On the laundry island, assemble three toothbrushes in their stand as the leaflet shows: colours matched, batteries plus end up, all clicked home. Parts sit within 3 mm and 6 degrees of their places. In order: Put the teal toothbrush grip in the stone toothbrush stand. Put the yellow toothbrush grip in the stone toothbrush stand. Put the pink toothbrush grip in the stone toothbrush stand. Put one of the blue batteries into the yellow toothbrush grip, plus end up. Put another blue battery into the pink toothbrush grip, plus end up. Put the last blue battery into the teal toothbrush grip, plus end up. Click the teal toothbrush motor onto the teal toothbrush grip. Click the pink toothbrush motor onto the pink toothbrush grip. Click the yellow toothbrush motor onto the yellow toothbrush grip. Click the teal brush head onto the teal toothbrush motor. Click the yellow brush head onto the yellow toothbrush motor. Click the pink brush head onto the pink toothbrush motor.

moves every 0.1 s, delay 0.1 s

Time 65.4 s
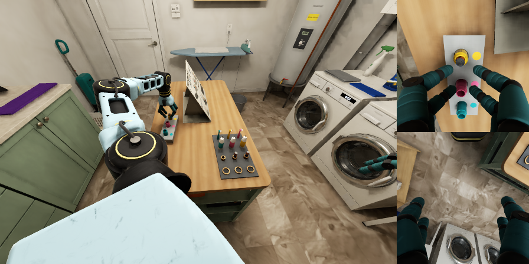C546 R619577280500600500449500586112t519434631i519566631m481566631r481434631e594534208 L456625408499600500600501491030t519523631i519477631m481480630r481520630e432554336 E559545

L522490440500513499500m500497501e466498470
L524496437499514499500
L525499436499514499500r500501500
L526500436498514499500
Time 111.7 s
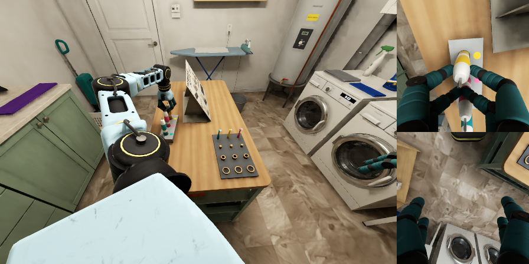C546 R619577280500600499448500586112t519434631i519566631m481566631r481434631e594534208 L454618413496600501599504487019t519516630i519481631m481493627r481504627e436553339 E559545

hold
hold
hold
hold
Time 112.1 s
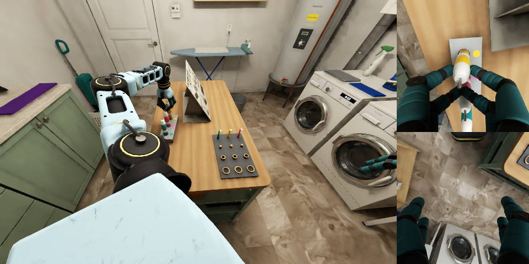C546 R619577280500600500449500586112t519434631i519566631m481566631r481434631e594534208 L454616413496600501599504487019t519516630i519481631m481493627r481504627e436552339 E559545

L499499499
hold
hold
L499497497
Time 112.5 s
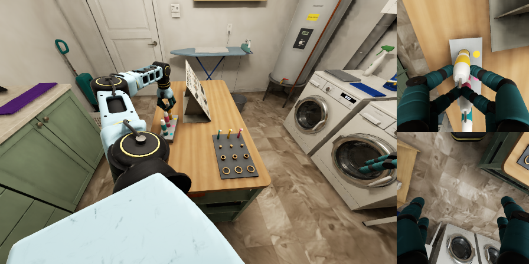C546 R619577280500600500449500586112t519434631i519566631m481566631r481434631e594534208 L454616413496600501599504487019t519516630i519481631m481493627r481504627e436552339 E559545

hold
hold
hold
L500503499t500486494i500524490m500513493r500488493
L500506499t500495499i500508498m500504498r500496498
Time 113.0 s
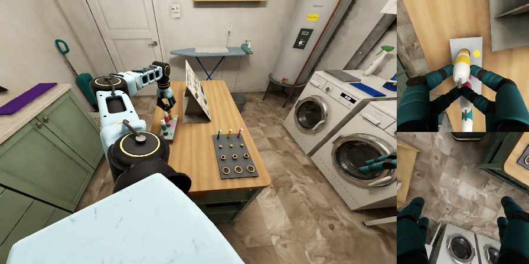C546 R619577280500600500449500586112t519434631i519566631m481566631r481434631e594534208 L454616413496600501599504487019t519516630i519481631m481493627r481504627e435552339 E559545

L500509498500500501500t500499500i500500499m500500499r500499500
L500508498t500499500i500501500m500501500r500499500
Lm500501500r500499500
Lt500499499
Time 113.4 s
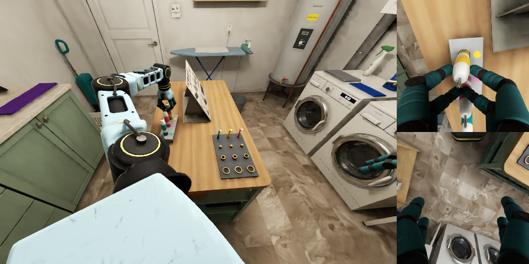C546 R619577280500600500449500586112t519434631i519566631m481566631r481434631e594534208 L454619413495600500599505487022t519517631i519478632m481491628r481505628e436553339 E559545

hold
Li500503499m500502499
Li500504499
Lt500498500
Li500504499
Lt500497499
L500500499t500497499i500505498
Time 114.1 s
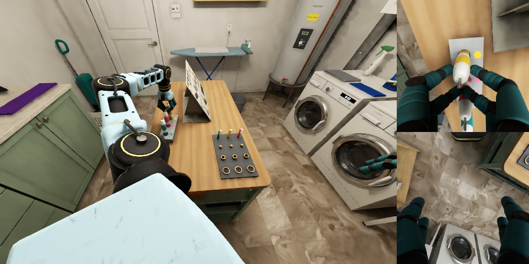C546 R619577280500600500449500586112t519434631i519566631m481566631r481434631e594534208 L454619413495600501599505487022t519517631i519479631m481491628r481505628e436553339 E559545

hold
Lt500497499
Lt500496499i500506499
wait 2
L500500499500499500500t500510500i500493499m500486501r500517501
Lt500513500i500492499m500484502r500520502
L500499499t500514500i500490499m500484502r500519502
L500496498500501500500t500505501i500496500
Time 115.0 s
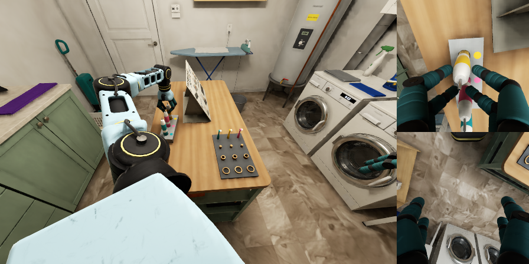C546 R619577280500600500449500586112t519434631i519566631m481566631r481434631e594534208 L454620413495600500599505488036t519526631i519474631m481480630r481519630e437553340 E559545

L500489498m500494501r500506501
L500480497t500498500i500501500
L501466493500502499500
L505455486500503499500
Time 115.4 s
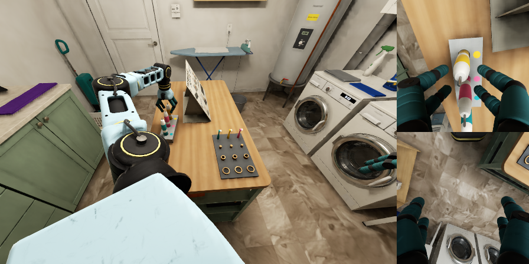C546 R619577280500600500449500586112t519434631i519566631m481566631r481434631e594534208 L454616413495600501599505487041t519529631i519471631m481473631r481527631e435552339 E559545

L511458470500508499500r500501500e478495484
L518469455500512500500e472496477
L522485443500516500500
L526498437499518499500
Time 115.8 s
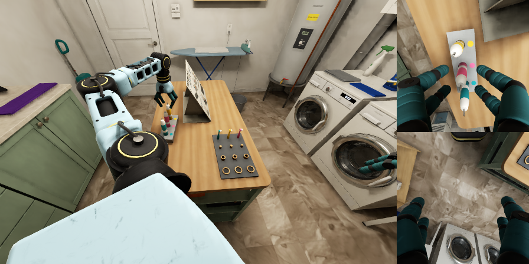C546 R619578280500600500449500586112t519434631i519566631m481566631r481434631e594534208 L458604404496600502597504478041t519528631i519471631m481472631r481528631e426550331 E559545

L528507437498519499500
L531512438498519499500
L537514444498520499500
L543515450498521498500e498503498
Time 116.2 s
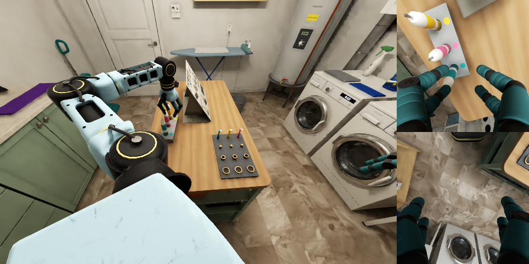C546 R619578280500600500449500586112t519434631i519566631m481566631r481434631e594534208 L468606384496600503590505458041t519528631i519472631m481472631r481528631e419548324 E559545

L551516460497522498500
L557516471498522498500
L562516483498522499500
L565515494498521499500
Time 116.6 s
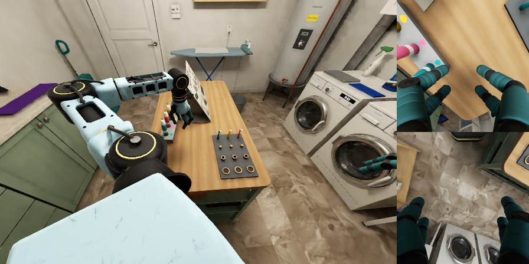C546 R619578280500600500449500586112t519434631i519566631m481566631r481434631e595534209 L485612372498600502578503437041t519528631i519472631m481472631r481528631e424551329 E559545

L566514503499520499500
L567513509499519498500
L566515511500518498500
L563520511500517498500
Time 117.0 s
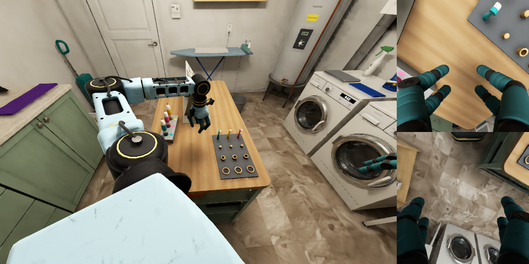C546 R619578280500600500449500586112t519434631i519566631m481566631r481434631e594534208 L506617373499600500561501421041t519528631i519472631m481472631r481528631e440554342 E559545

L553531510500514499500
L540542507500511499500
L524548504
L511547501
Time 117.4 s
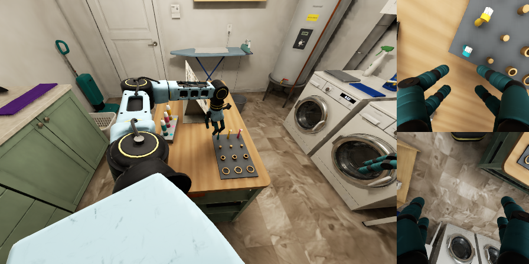C546 R619578280500600500449500586112t519434631i519566631m481566631r481434631e594534208 L523627377499600499548500412041t519528631i519472631m481472631r481528631e455559348 E559545

L503538499
L499528499
L499516499
hold
